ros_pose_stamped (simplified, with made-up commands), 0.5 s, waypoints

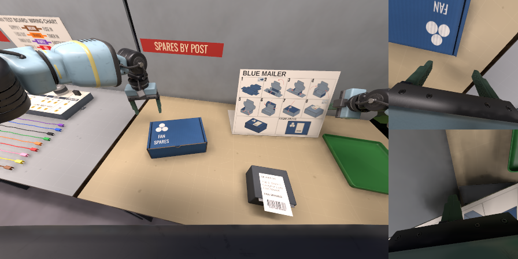R 652 -630 126, 71 -13 -70, -68 14 -72, 0. L 623 205 131, -1 1 -100, -13 99 1, 90. Base. Head 0 48. Camera 169 0 508, 67 0 -74, 0 -100 0
right_pose: {position: {x: 0.6522, y: -0.6297, z: 0.1263}, orientation: {x: -0.584, y: 0.712, z: -0.299, w: 0.250}}
right_gripper: {position: 0.0000}
left_pose: {position: {x: 0.6232, y: 0.2046, z: 0.1311}, orientation: {x: 0.064, y: -0.998, z: -0.003, w: 0.003}}
left_gripper: {position: 0.0902}
base: {forward: 0.0000, left: 0.0000, turn_left: 0.000}
head: {pan: -0.003, tilt: 0.838}

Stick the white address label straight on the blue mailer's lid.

right_pose: {position: {x: 0.6533, y: -0.5981, z: 0.1264}, orientation: {x: -0.584, y: 0.712, z: -0.298, w: 0.250}}
left_pose: {position: {x: 0.6232, y: 0.2048, z: 0.1310}, orientation: {x: 0.064, y: -0.998, z: -0.003, w: 0.003}}
base: {forward: -0.0001, left: -0.0001, turn_left: 0.000}
